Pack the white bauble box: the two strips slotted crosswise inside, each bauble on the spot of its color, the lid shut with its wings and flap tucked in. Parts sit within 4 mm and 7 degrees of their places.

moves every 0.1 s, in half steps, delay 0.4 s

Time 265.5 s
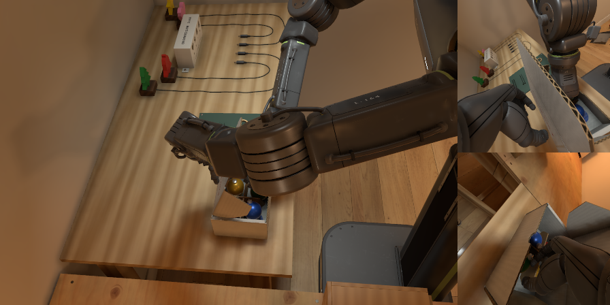C551 R495728410485591539455529415012t512522604i513557605m505537562r492534555l482533550e535645474 L473698395509596474495474404026t512487604i512434605m505463562r492466556l482467550e506608338

R502492500
R500494498
hold
hold
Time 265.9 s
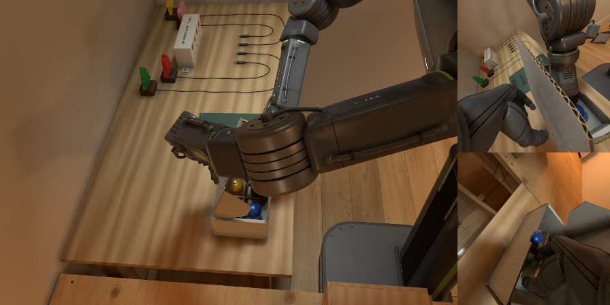C551 R496728410485591539456529415012t512522604i513557605m505537562r492534555l482533550e535644475 L473698395509596474495474404026t512487604i512434605m505463562r492466556l482467550e506608338

R502498500
hold
hold
R502494498503498494500
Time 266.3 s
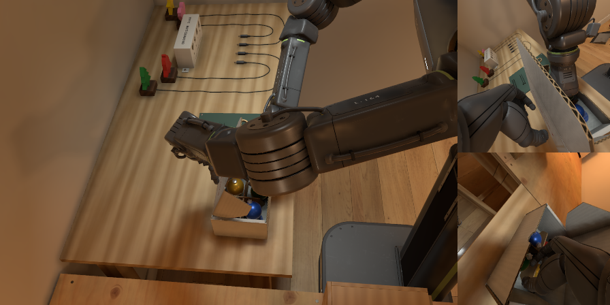C551 R496727410485591539456529415012t512522604i513557605m505537562r492534555l482533550e535644474 L473698395509596474495474404026t512487604i512434605m505463562r492466556l482467550e506608338

R501490494508494489500e478480481
R500488488510492485500e474476470
R500488482510492485500
R503492474
R506496471
R507502475500498498500
